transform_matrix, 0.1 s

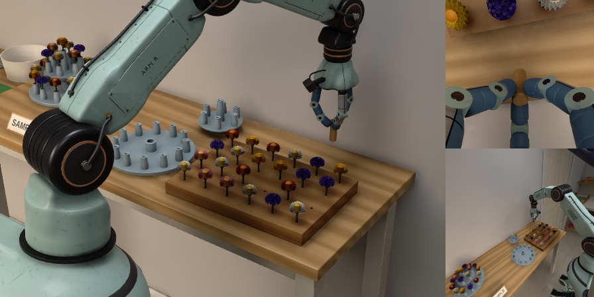R 571 -184 975, 0 -1 -100, 64 77 -1, 10, tips 0 -12 146, 11 6 146, -13 7 146. Base. Camera -748 -852 1713, 70 52 -48, 59 -81 -1
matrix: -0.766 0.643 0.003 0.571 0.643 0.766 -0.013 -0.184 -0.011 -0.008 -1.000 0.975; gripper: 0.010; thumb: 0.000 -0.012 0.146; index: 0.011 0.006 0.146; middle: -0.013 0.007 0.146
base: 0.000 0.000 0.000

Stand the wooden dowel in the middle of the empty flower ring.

matrix: -0.766 0.643 -0.003 0.549 0.643 0.766 -0.010 -0.135 -0.004 -0.009 -1.000 0.988; gripper: 0.000; thumb: 0.000 0.005 0.137; index: -0.010 -0.006 0.131; middle: 0.010 -0.005 0.131
